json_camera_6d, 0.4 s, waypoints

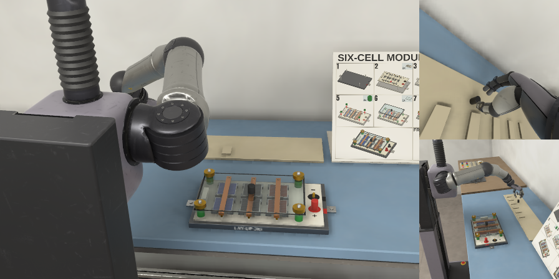R -174 -37 1504, 7 88 47, 55 -43 72, 24, tips 12 21 104, 19 58 106, 6 58 105, -8 34 55. Base. Camera 694, -5 -89 -45
{"arm": {"position": [-0.174, -0.037, 1.504], "rotation": [-0.832, -0.209, 0.513, 0.550, -0.426, 0.718], "gripper": 0.024, "thumb": [0.012, 0.021, 0.104], "index": [0.019, 0.058, 0.106], "middle": [0.006, 0.058, 0.105], "ring": [-0.008, 0.034, 0.055]}, "base": [0.000, 0.000, 0.000]}

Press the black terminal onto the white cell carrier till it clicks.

{"arm": {"position": [-0.173, -0.034, 1.506], "rotation": [-0.832, -0.214, 0.512, 0.551, -0.430, 0.715], "gripper": 0.024, "thumb": [0.012, 0.021, 0.104], "index": [0.019, 0.058, 0.106], "middle": [0.006, 0.058, 0.105], "ring": [-0.008, 0.034, 0.055]}, "base": [0.000, 0.000, 0.000]}
